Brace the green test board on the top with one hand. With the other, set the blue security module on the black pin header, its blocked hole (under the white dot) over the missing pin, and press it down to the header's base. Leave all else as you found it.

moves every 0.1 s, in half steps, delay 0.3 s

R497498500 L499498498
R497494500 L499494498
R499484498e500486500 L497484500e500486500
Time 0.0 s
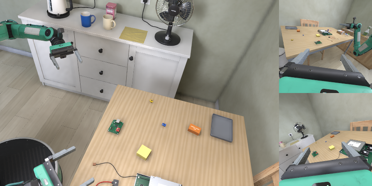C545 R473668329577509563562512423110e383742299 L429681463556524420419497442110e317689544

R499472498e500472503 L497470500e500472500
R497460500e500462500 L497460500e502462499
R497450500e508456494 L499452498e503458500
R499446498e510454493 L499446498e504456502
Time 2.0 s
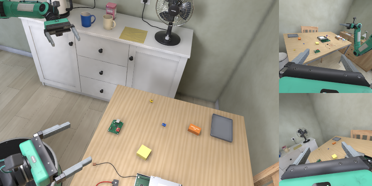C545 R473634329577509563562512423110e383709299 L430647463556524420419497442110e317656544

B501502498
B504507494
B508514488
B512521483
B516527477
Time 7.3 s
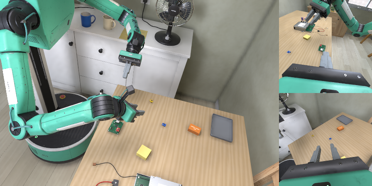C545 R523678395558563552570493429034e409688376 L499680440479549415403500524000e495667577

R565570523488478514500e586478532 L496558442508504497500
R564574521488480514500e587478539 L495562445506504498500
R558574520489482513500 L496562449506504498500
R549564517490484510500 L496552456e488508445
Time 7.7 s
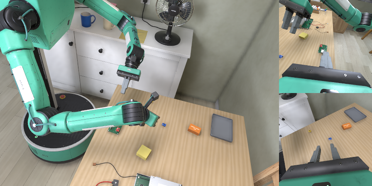C545 R538694399540574554583496444034e428682380 L498693425477555419404500528000e494670561

R536548513492488506500 L497542468503502498500
R525534512493492505500 L497528478503502498500
R516522508495496503500 L496516488
R508510504498498501500 L497508495502500499500
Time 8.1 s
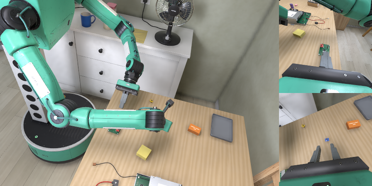C545 R549708402527580553589499455034e442677387 L497706415475558422405500530000e492672549

R504502502500498500500 L499504498
hold
R498498504
hold
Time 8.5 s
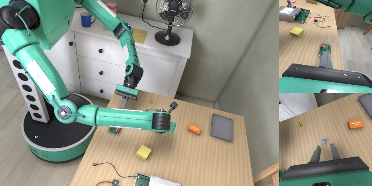C545 R552712403524582552591500458034e446675389 L497709413475559423405500531000e491673546

L497498502
hold
hold
R497496502 L497496502
R497494502 L496496505
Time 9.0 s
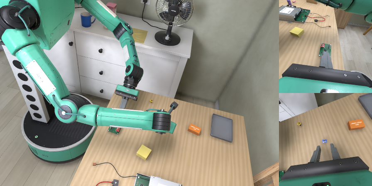C545 R552712403524582552591500458034e446675389 L497709413475559423405500531000e491673546

L498496504
R498496504
hold
hold
R501504512 L495504496
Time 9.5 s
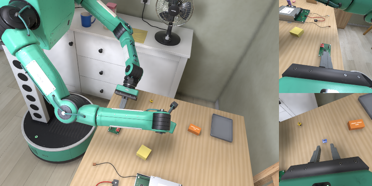C545 R552712404524582552591500458034e446675389 L497708413475559423405500531000e491673546

R505512524498500501500 L493512490
R509522533 L491520484
R509528537 L490526483
R506528530 L491524487
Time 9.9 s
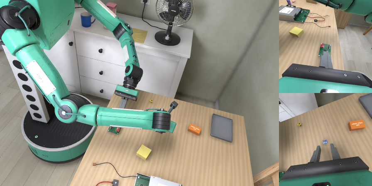C545 R552713406524582552591500458034e447676390 L496710411475559423405500531000e490673545

R503522515 L495518493
R501514509 L497510500
R500508507 L498504501
hold
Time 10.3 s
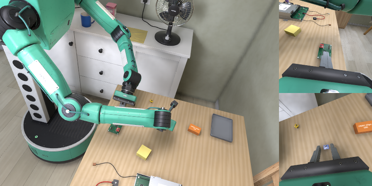C545 R554720411524582552591500458034e448677394 L495715408475559423405500531000e487676541

R498498501 L498502501
hold
R498498501
hold
hold
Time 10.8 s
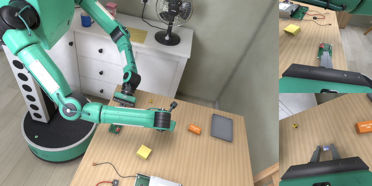C545 R555721412524582552591500458034e448677394 L495716408475559423405500531000e487676541

R498496501500500500466
R498494501 L498504504
R498484501500502500500
R500470503500506500500e501500502
R498450501500512500500e496502498
R500432500500518500500
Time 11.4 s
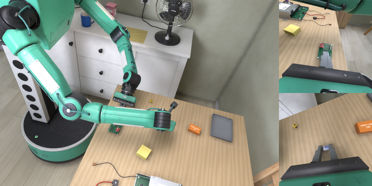C545 R555720412524582552591500458019e448677394 L495716408475558423405500531000e487676541

R502414499500524500500
R500402500500528500500
R500394500500530500500e501486487
R497396500500528500500e506486491
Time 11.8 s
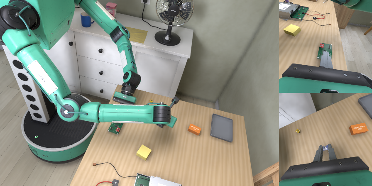C545 R555708412530582549585500448019e446677391 L495716408475558423405500531000e487676541

R483398497500528500500e500488486
R465406495500528500500e489494481
R444420493500530500500
R427436493501530502500
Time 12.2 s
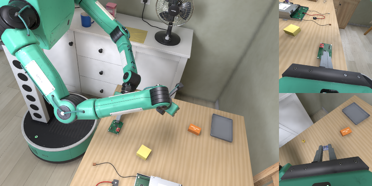C545 R555686411540582540571500430019e445675388 L495716408475558423405500531000e487676541

R414452492501528502500
R405468491500528500500e444524476
R400482490500528500500e439528479
R400492490500528503500e435526480
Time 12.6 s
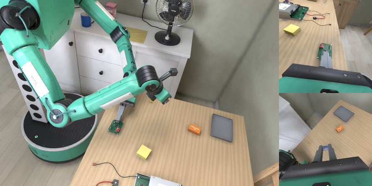C545 R541669409549582530553500415019e436677381 L495716408475558423405500531000e487676541

R400500490500528503500e428520475
R400506490500528503500e413502456
R400512490501528502500e408500457
R400518490501528502500e409510476
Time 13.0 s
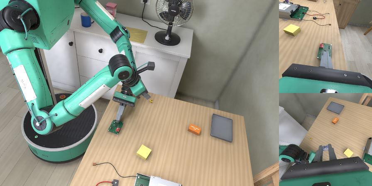C545 R520665406555582518533500405019e420683376 L495716408475558423405500531000e487676541

R403532490500528503500e408520491
R410544490498530501500 L500504503
R425564491498530501500
R445580492500528503500
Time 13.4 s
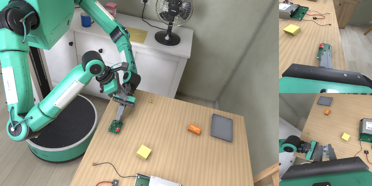C545 R497669403557582506511500401019e399685370 L495716408475558423405500531000e487676541

R471592494501528502500
R488598496500530500500
R496586498498526501500e464538545
R499564498498518501500
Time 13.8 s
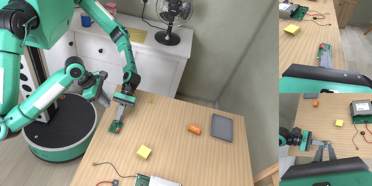C545 R483684401557582494488500401019e379691374 L495716408475558423405500531000e487676541

R497544500500512500500
R497528500500508500500
R498516501
R500506503500502500500
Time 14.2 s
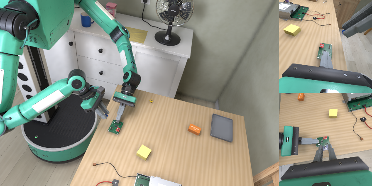C545 R482701401554582484471500404019e373697382 L495716408475558423405500531000e487676541

R500502503
hold
hold
R507506500499498498500
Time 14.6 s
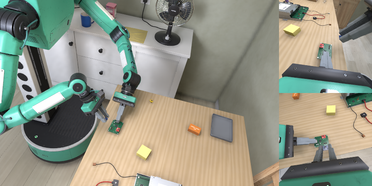C545 R482705400554582482468500405019e372698383 L495716408475558423405500531000e487676541

R518514497
R527524496499500498500
R532530497498500497500
R525530497
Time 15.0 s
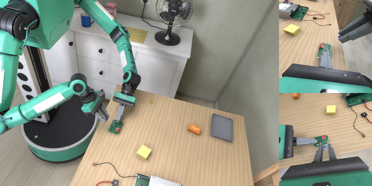C545 R484706400555582482469500405019e373698384 L495716408475558423405500531000e487676541

R513524498
R506516501500498500500
R501510502
R498504501
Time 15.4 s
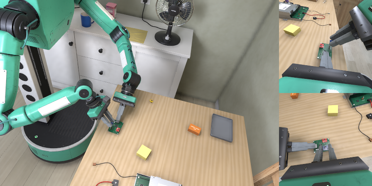C545 R490713399556581481469499405019e375700386 L495716408475558423405500531000e487676541

R498502501
hold
hold
hold
